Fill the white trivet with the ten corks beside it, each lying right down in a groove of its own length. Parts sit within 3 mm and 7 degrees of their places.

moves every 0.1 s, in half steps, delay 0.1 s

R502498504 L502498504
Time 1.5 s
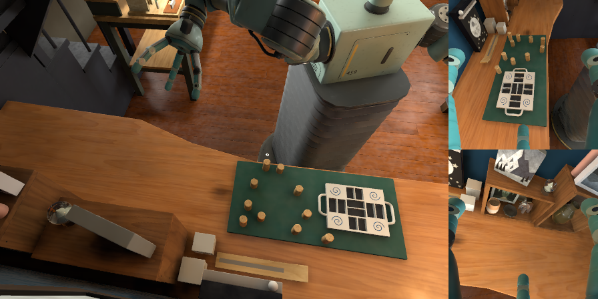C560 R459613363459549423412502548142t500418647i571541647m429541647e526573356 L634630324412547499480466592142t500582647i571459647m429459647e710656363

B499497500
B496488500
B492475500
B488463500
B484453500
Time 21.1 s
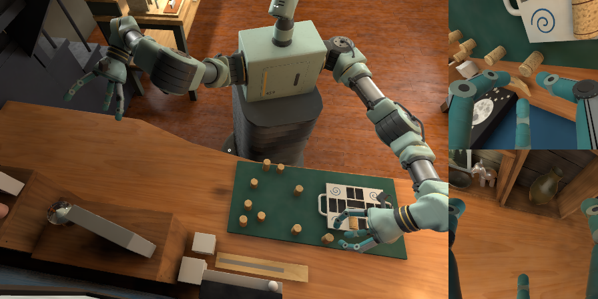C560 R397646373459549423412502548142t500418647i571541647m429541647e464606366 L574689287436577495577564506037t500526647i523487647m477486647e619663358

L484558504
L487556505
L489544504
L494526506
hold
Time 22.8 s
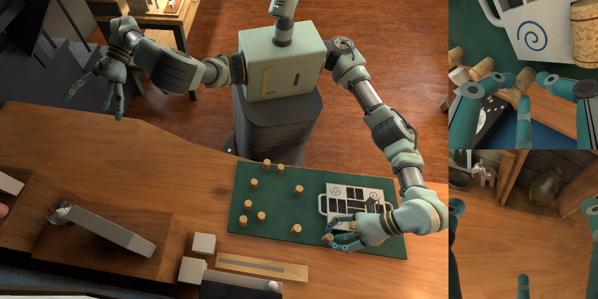C560 R397646373459549423412502548142t500418647i571541647m429541647e464606366 L571700287436577495577564506028t500526647i517491648m482491648e620671358

Li491502496m510502496
Li490501496m510501496
Lm511500496
hold
hold
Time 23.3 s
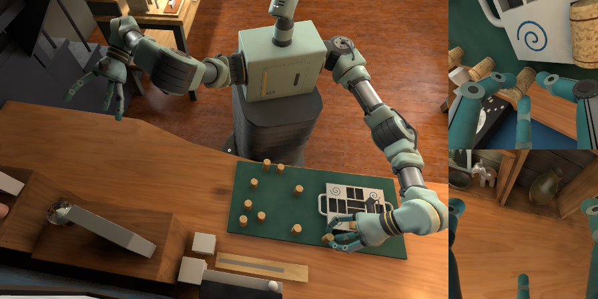C560 R397646373459549423412502548142t500418647i571541647m429541647e464606366 L571700287436577495577564506027t500526647i517491648m482491648e620671358

L502484504496502502500
L504470507491504500500
L506452515471516497500
L507442526449528494500e557522521
L512442539426540486500e578538530
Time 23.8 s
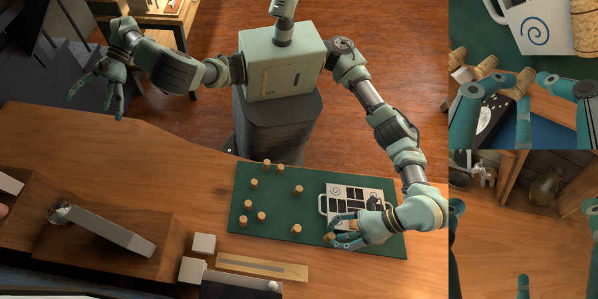C560 R397646373459549423412502548142t500418647i571541647m429541647e464606366 L571696288436577492577564499027t500526647i517491648m482490648e622671358

L515448549411548478500
L516456559405552468500
L517466568403556460500
L516476575406556449500
L516488580410556440500
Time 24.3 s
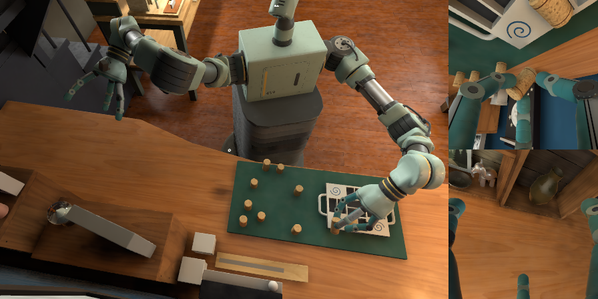C560 R397646373459549423412502548142t500418647i571541647m429541647e464606366 L574687296444576467577532444027t500526647i517491648m482490648e639678366

L515496581417556431500
L513502582424556423500
L510508577432554417500
L506514570439554410500
L503520560448552405500
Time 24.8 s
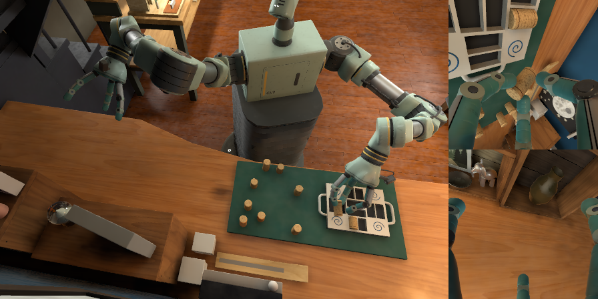C560 R397645373459549423412502548142t500418647i571541647m429541647e464606366 L577687310464574443549463421027t500526647i517491648m482490648e653675374

L499522548458550402500
L497520536470540416500
L496516523480530434500
L498510513490518460500
hold
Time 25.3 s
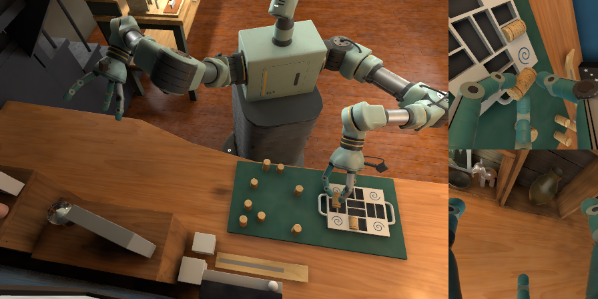C560 R397646373459549423412502548142t500418647i571541647m429541647e464606365 L577692317487572432495431428027t500526647i517491648m482490648e652661374

hold
hold
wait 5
L500496500
hold
hold
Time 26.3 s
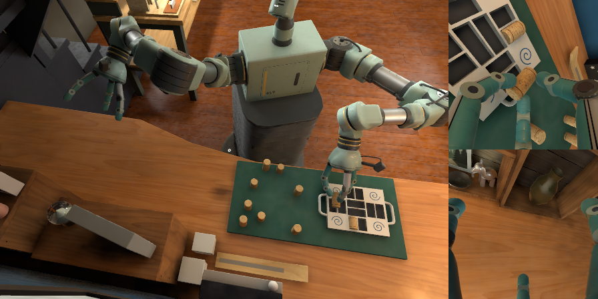C560 R397646373459549423412502548142t500418647i571541647m429541647e464606366 L577692318490572432489431429027t500526647i517491648m482490648e651659373

hold
L502498504
hold
L504500503
L504512498499500498500
L504524495
L502532495
L503532496499498498500
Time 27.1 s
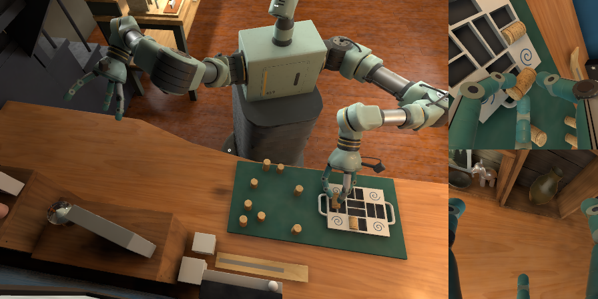C560 R397646373459549423412502548142t500418647i571541647m429541647e464606366 L577693317490572431489431429027t500526647i517491648m482490648e651660373

L502524499
L502516499
L500510500
L500508500
L501508502489500501500
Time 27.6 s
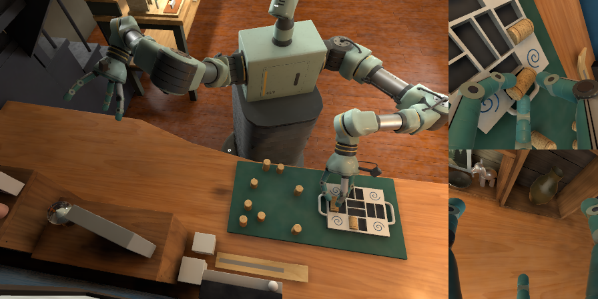C560 R397646373459549423412502548142t500418647i571541647m429541647e464606366 L578698316491572431489431429027t500526647i517491648m482490648e651663373

L502512504481500503500e512490509
L503510505481500503500e513480511
hold
hold
hold
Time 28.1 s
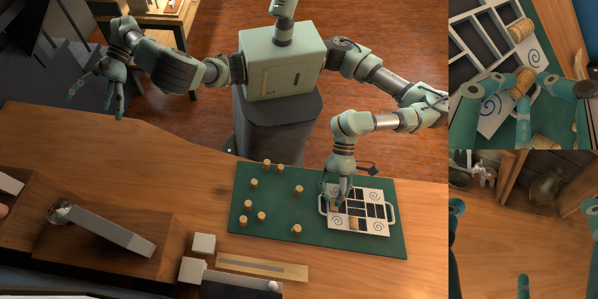C560 R397646373459549423412502548142t500418647i571541647m429541647e464606366 L578700316490566425490425435027t500526647i517491647m482491648e652661374

L501500502
Li491501497
Li493501498m508501498
Li498500499m503500499
L500498500t500501500i501500500m499499500
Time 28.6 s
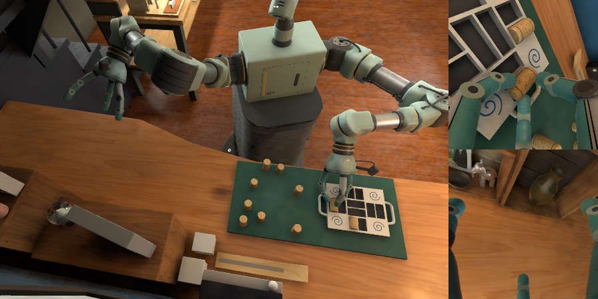C560 R397645373459549423412502548142t500418647i571541647m429541647e465606365 L578700317490566425490424435027t500526647i517491648m482491647e652661374

Lt500503500i501499500m498498500
Lt500504500i502498500m497497500
L500496500t500502500m497497500
L500494500t500498500
L501482502499500503500m497497501
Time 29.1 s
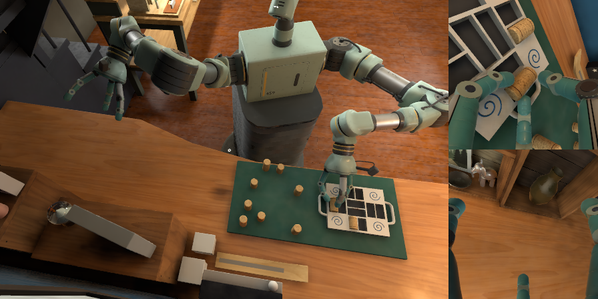C560 R397645373459549423412502548142t500418647i571541647m429541647e465606366 L577700316490566425490425435033t500530647i520490648m481491647e652661374

L501468502500496509500t500497500m497497501
L498450505505488529500i502499499m496498500
L495438507512476551500i503498499m498498500
L491436509521466575500
L486440512527456590500
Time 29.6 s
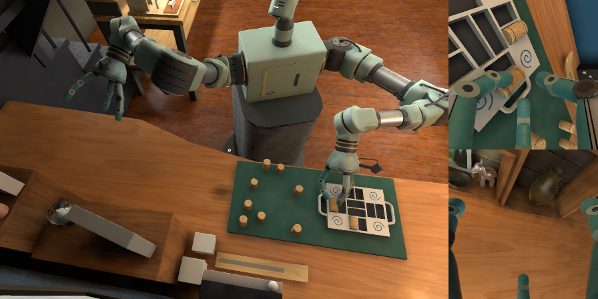C560 R397646373459549423412502548142t500418647i571541647m429541647e465606366 L577695316486566426501425433035t500526647i521489647m477487647e653660375

L481448515535452597500
L476458518540450599500
L469466519548448597500
L464476522554448594500
L461484524558448589500m501500500
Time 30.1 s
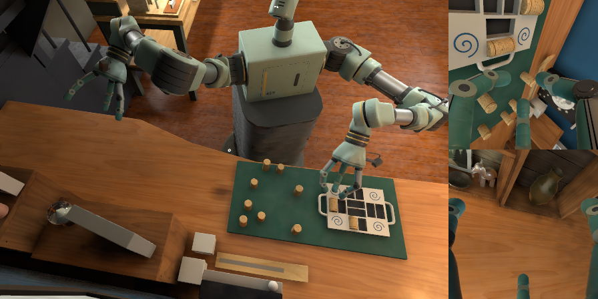C560 R397645373459549423412502548142t500418647i571541647m429541647e465606366 L572685319467567434560461430037t500526647i523487647m477486647e655671376

L459492525563448586500
L459498525569446581500
L459504525573446576500
L461508524578446571500
L464512522582446567500
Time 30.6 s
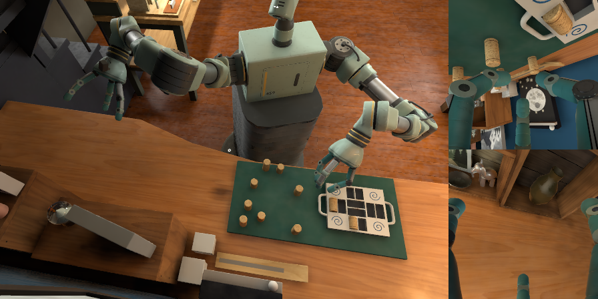C560 R397646373459549423412502548142t500418647i571541647m429541647e465606366 L564684324449568448585529455036t500526647i523487647m478487647e649684373

L469516519585448560500
L475518516584450554500
L484518513573458542500
L490514510555466529500
L497508506535480518500
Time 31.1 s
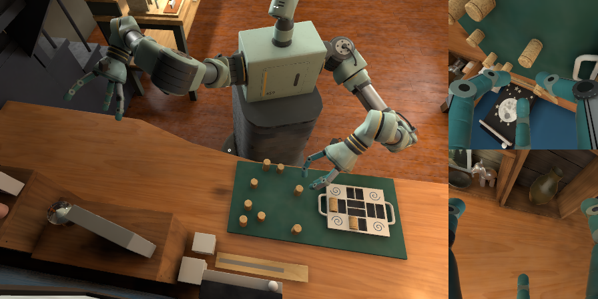C560 R397646373459549423412502548142t500418647i571541647m429541647e465606366 L558687327436569466570570512036t500526647i523487647m478487647e640695370

hold
hold
hold
hold
L498510501
L494526501
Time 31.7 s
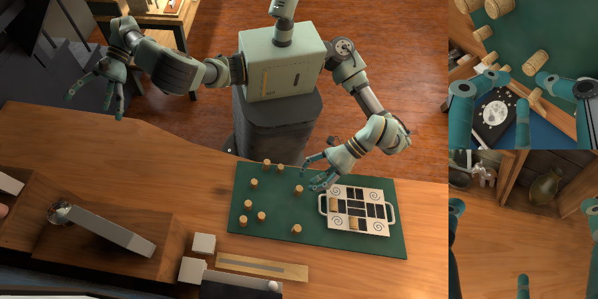C560 R397646373459549423412502548142t500418647i571541647m429541647e465606366 L557689328434569471563572528036t500526647i523487647m478487647e638698370

L490548499
L487562498
L487560498
L490548499
hold
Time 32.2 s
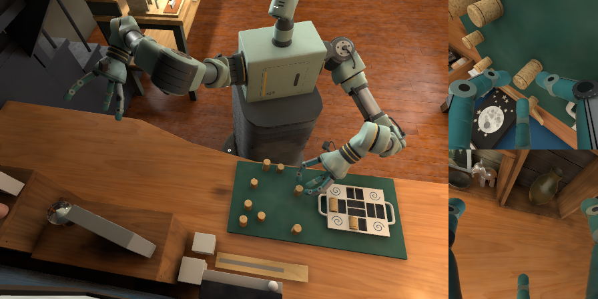C560 R397646373459549423412502548142t500418647i571541647m429541647e465606366 L555697327434569471563572528036t500526647i523487647m478487647e637704372

L498512501
hold
hold
hold
hold
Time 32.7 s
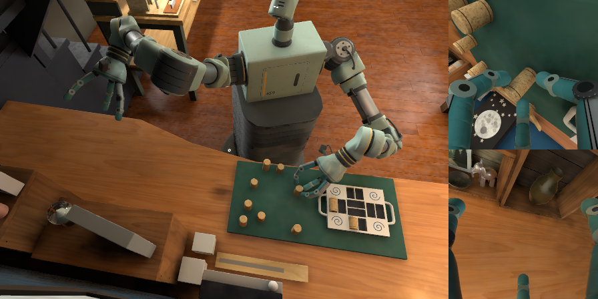C560 R397646373459549423412502548142t500418647i571541647m429541647e465606366 L554701327434569471563572528036t500526647i523487647m478487647e636707374

Li496502501m503503501
hold
Lm504503501
Li495503499m505503499
Li494503499m506503499
Li494503499m506503498
Li494502499m507503498
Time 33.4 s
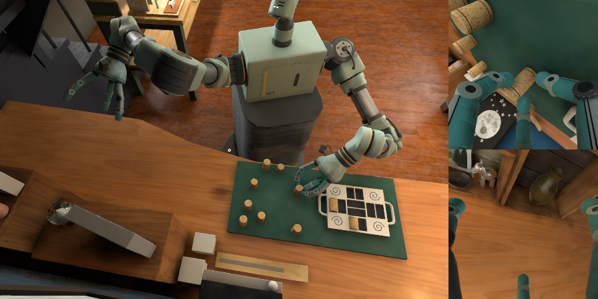C560 R397646373459549423412502548142t500418647i571541647m429541647e465606366 L554701327434569471563572528029t500526647i518490648m482490648e636707374

Li492502498m509503497
Li491502497m509502496
Li490502496m510501496
Li490501496
Lm511500496
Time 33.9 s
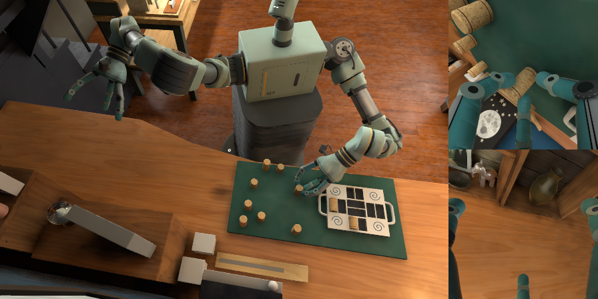C560 R397646373459549423412502548142t500418647i571541647m429541647e465606366 L554701327434569470563572528027t500526647i518491648m483492647e636707374

hold
hold
L503484501496500497500
L504468500493504495500
L514450497476516486500
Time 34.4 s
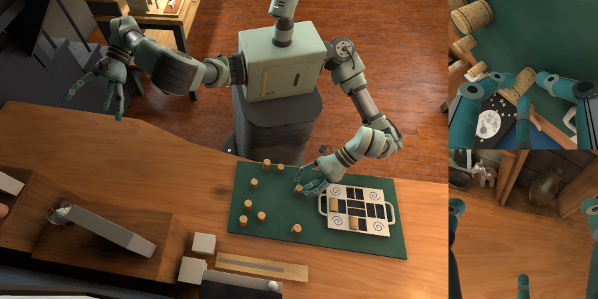C560 R397646373459549423412502548142t500418647i571541647m429541647e465606366 L554701327434569470563572528027t500526647i518490648m484491647e636707374

L526440493459530475500
L541440487439546460500
L552444483427556451500
L562456480424564444500
L570466478425566438500
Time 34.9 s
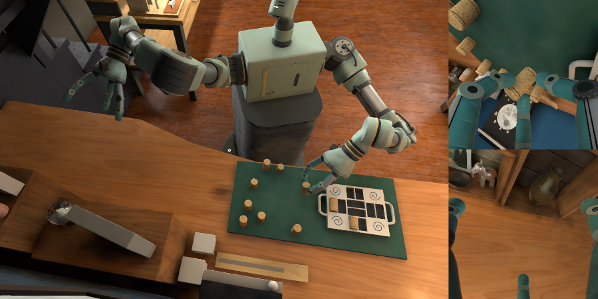C560 R397646373459549423412502548142t500418647i571541647m429541647e465606366 L559691325440571464577563496027t500526647i518490648m484491647e642694371

L574476478428568435500
L576484477430570431500
L576492477436570428500
L573500479439572426500
L566506480445572425500
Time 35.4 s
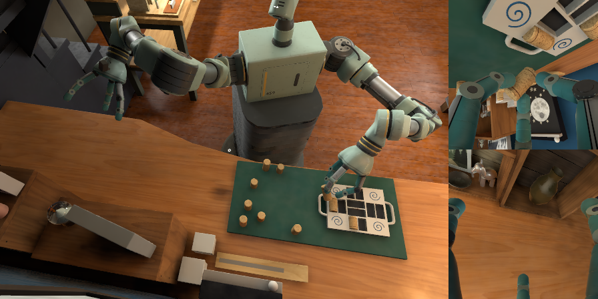C560 R397645373459549423412502548142t500418647i571541647m429541647e465606366 L573687320453574453579512440027t500526647i518490648m484491647e654679376

L559512484449574423500
L547516486455574422500
L535518490458570423500
L522518495469560435500
L512516498477546449500
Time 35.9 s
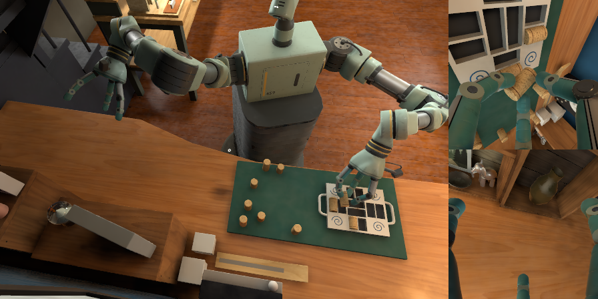C560 R397645373459549423412502548142t500418647i571541647m429541647e465606366 L584690316467578447534457416027t500526647i518490648m484491647e660669380

L507510501487528468500
hold
hold
hold
hold
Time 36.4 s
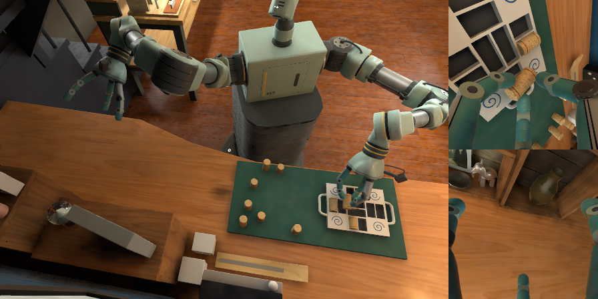C560 R397646373459549423412502548142t500418647i571541647m429541647e465606366 L586692315474579445505444417027t500526647i518490648m484491647e660666380

L496510500497500499500
L492522498496498497500
L493530495
L495530496
L499522498
L500516500
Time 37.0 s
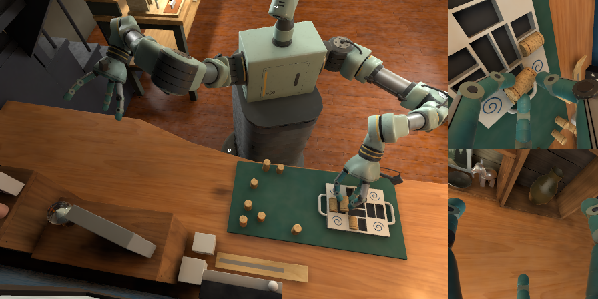C560 R397646373459549423412502548142t500418647i571541647m429541647e465606366 L585696314475579443505443418027t500526647i518490648m484491647e659668380

L500508500
L501506497
L501504502492500502500
L500506504485500501500
L501504506483500502500
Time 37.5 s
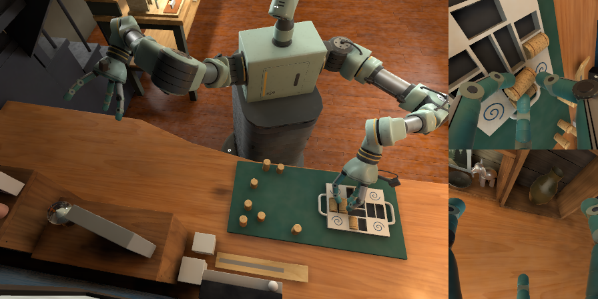C560 R397645373459549423412502548142t500418647i571541647m429541647e465606366 L585699314475578443505442418027t500526647i518490648m484491647e659670380

hold
hold
hold
hold
Li492501497m508501497
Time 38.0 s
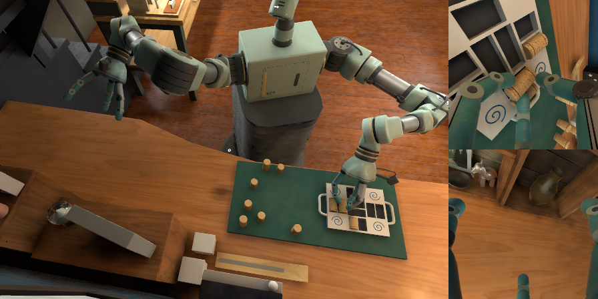C560 R397645373459549423412502548142t500418647i571541647m429541647e465606366 L585699314475574437506437423027t500526647i518490648m484491647e661672381

L502500499i497500499m503500499
L501500497t500501500i501500500m499500500
Lt500503500i502499500m498499500
L501498497t500504500i503498500m497498500
L499498498i503498500m497498500
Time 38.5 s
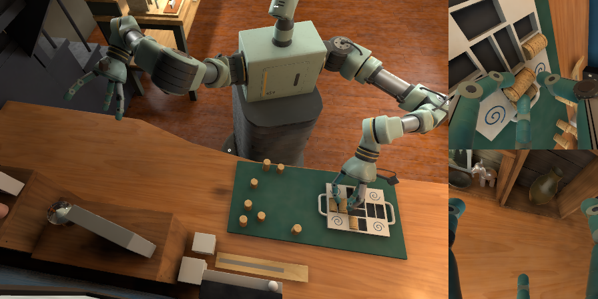C560 R397645373459549423412502548142t500418647i571541647m429541647e465606366 L585699314475574437506437423030t500528647i519490648m482491647e661672381

L500496500t500499500i503498500m497498500
L498492501t500497500i503497501
L497480504501498502500i503497501m497497501
L495466507504496507500t500498500i503497501m497497501
L487448514512486526500i504498500m495497500
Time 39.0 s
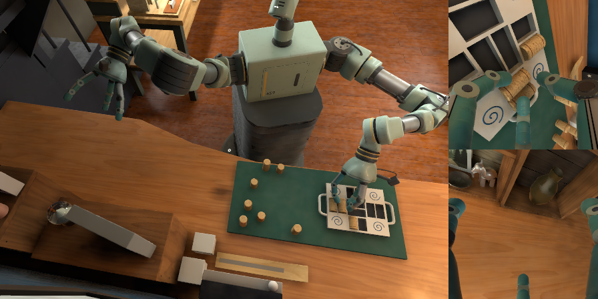C560 R397645373459549423412502548142t500418647i571541647m429541647e465606366 L585698313475574438506437423034t500527647i522487648m480488647e661672381

L477438524521474543500i502499499m497499500
L463436536534460561500i500500499m498500499
L449444548544452572500
L436456558553446576500i499501499m501500499
L425468566558446578500
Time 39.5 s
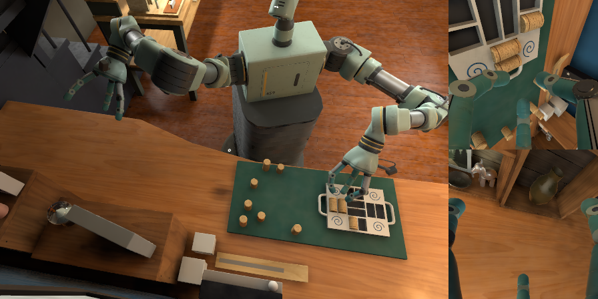C560 R397645373459549423412502548142t500418647i571541647m429541647e465606366 L578688319463574444540459418037t500526647i524486647m477487647e659671379

L415478574564444572500
L410486577570444569500
L408494578576444563500
L408502578580444559500
L415510574583444552500
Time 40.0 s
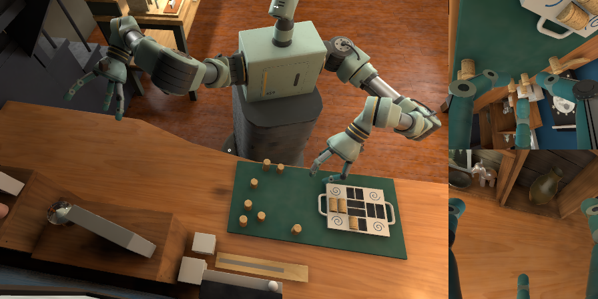C560 R397646373459549423412502548142t500418647i571541647m429541647e465606366 L561685333446574460574520436036t500526647i523487647m478487646e650679373

L422516570588444548500
L432520560590446540500
L445522550589448533500
L464520534575456525500
L478516523559466516500
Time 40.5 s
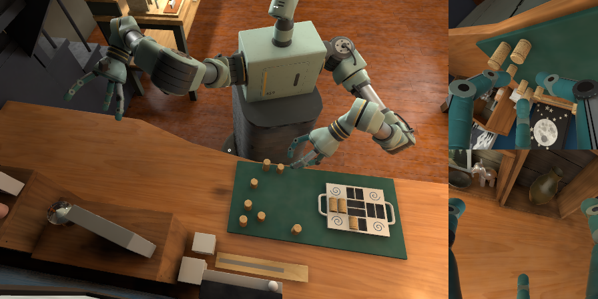C560 R397646373459549423412502548142t500418647i571541647m429541647e465606366 L547688345435574481576564490036t500526647i523487647m478487646e636691367

L491510512535480510500
hold
L500500504
hold
L502498504500500500500
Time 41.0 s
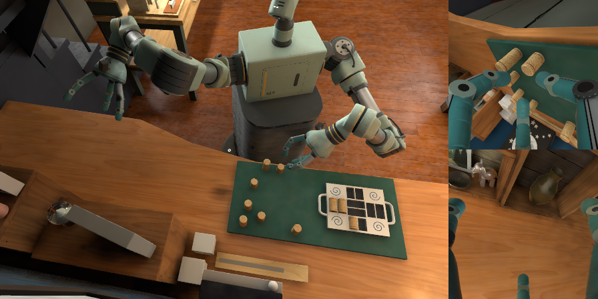C560 R397646373459549423412502548142t500418647i571541647m429541647e465606366 L545690347433573488572568512036t500526647i523487647m478487646e632697367

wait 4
L504498503
hold
hold
L498510501
L496524500
L490546499
L487560500
L487558500
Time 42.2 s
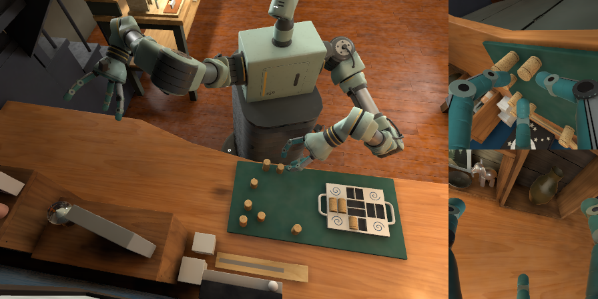C560 R397646373459549423412502548142t500418647i571541647m429541647e465606366 L544694347433573488572568512036t500526647i523487647m478487646e632699368

L489546501
L494528501
hold
hold
hold
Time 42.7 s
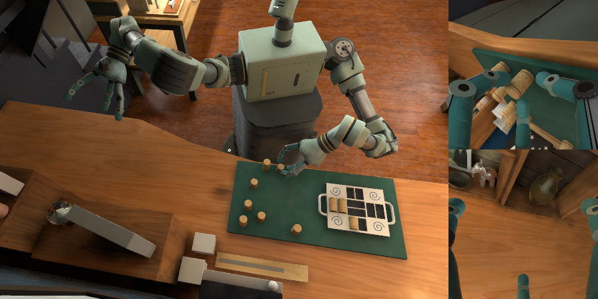C560 R397646373459549423412502548142t500418647i571541647m429541647e465606366 L542702347433573488572568512036t500526647i523487647m478487646e631706370

hold
Li496502501m503502501
hold
Lm503502501
Li495502500m504502500
Li495503499m504503500
Li495503499m505503499
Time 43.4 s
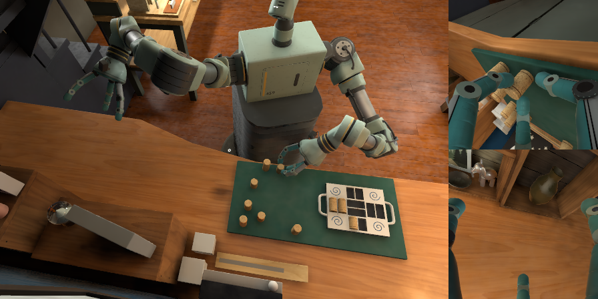C560 R397646373459549423412502548142t500418647i571541647m429541647e465606366 L542702347433573488572568512030t500526646i518490648m481489647e631706370

Li494503499m505503500
hold
Li493502499m506502499
Li492502497m508503497
Li490502496m509503496
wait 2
L505484502497500499500
L509470500492504498500
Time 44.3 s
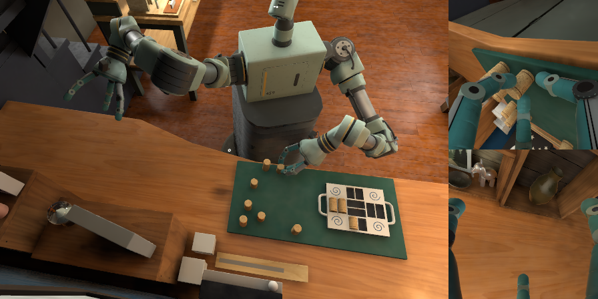C560 R397646373459549423412502548142t500418647i571541647m429541647e465606366 L542702347433573488572568512027t500526647i516491648m483491648e631706370

L524450494470514491500
L539438488448528485500
L561436478426542472500
L580440472414550463500
L597452465408556452500
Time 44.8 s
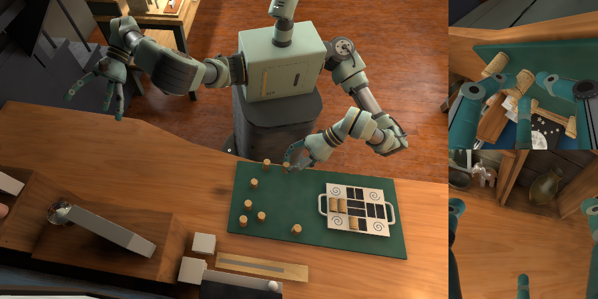C560 R397646373459549423412502548142t500418647i571541647m429541647e465606366 L547694345436574480576564490026t500526647i516492648m482492648e636696369

L609462461408558445500
L618472458414560438500
L623480458419562430500
L623488458427562424500
L618496461433562416500
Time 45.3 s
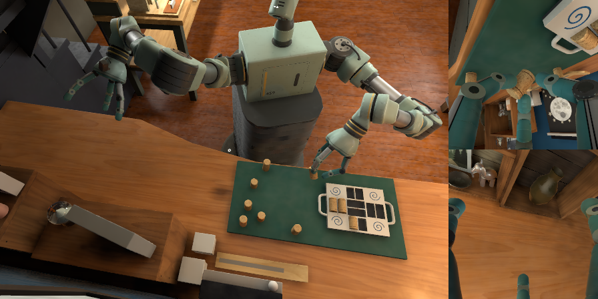C560 R397645373459549423412502548142t500418647i571541647m429541647e465606366 L567687336451576457575513436026t500526647i516492648m482492648e654679376

L607504462442562411500
L595510466449564407500
L578516471458564407500
L561518478467562406500
L539518488477552421500
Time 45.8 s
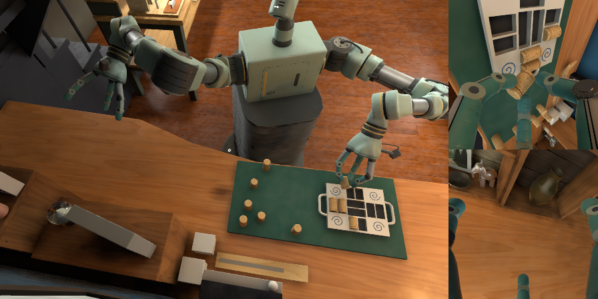C560 R397645373459549423412502548142t500418647i571541647m429541647e465606366 L588689328474578443532451419026t500526647i516492648m482492648e665665386

L524516494484538438500
L511510499493524463500
hold
L501500502
hold
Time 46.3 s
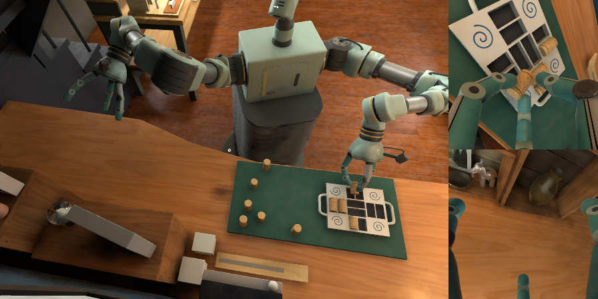C560 R397646373459549423412502548142t500418647i571541647m429541647e465606366 L593692326490579439489438422026t500526647i516492648m482492648e664658386

hold
hold
hold
hold
L499498503
hold
L498498501
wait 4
L501508502
L502520499
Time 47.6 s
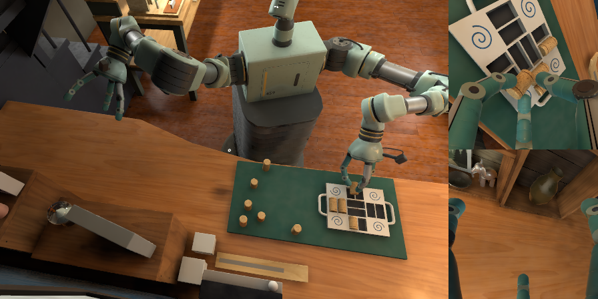C560 R397645373459549423412502548142t500418647i571541647m429541647e465606366 L593692326490579439488439422026t500526647i516492648m482492648e664658385

L504530498
L504530498
L502524499
L499514498
L499508498
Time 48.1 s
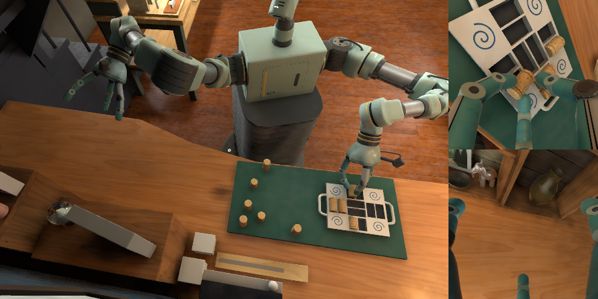C560 R397645373459549423412502548142t500418647i571541647m429541647e465606366 L593697325490579439488439422026t500526647i516492648m482492648e664661385

L499506498497500499500
L502512504485500501500
L502516508472500504500
L503516510473500505500
hold
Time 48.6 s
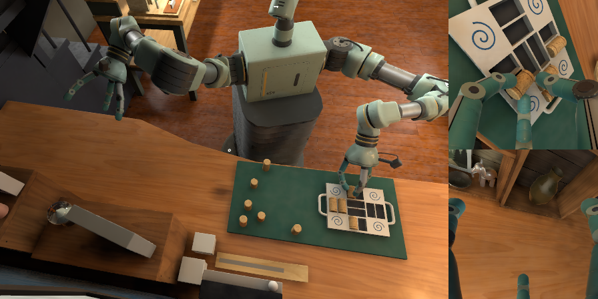C560 R397645373459549423412502548142t500418647i571541647m429541647e465606366 L593699325490576435488434425026t500526647i516492648m483491648e665663386

hold
L499500503496500500500
hold
hold
hold
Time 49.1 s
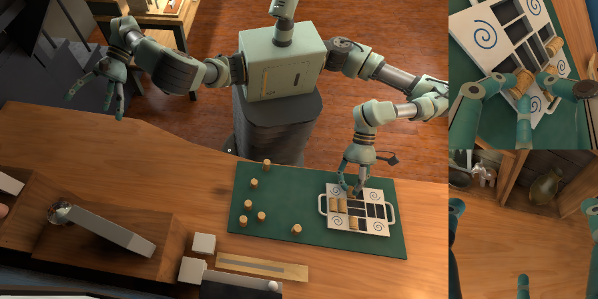C560 R397645373459549423412502548142t500418647i571541647m429541647e465606365 L593700326489570429489428431026t500526647i516492648m483492648e667667388

L500498500i493501497m503501499
Li498500499m501500500
Lt500501500i501500500m500499500
L500496500t500503500i502499500m499498500
L500496500t500504500i503498500m497498500
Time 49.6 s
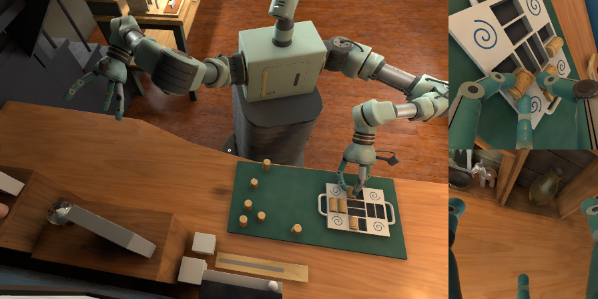C560 R397645373459549423412502548142t500418647i571541647m429541647e465606366 L593700326489570429489428431028t500526647i517491648m482492648e667667388

L500492500i503498500m496498500
L498480501500498504500t500499500m497498500
L493464504501496511500t500497500
L481444511508488532500i504497499m497497499
L462430518515478556500t500498500i503497499m498497499
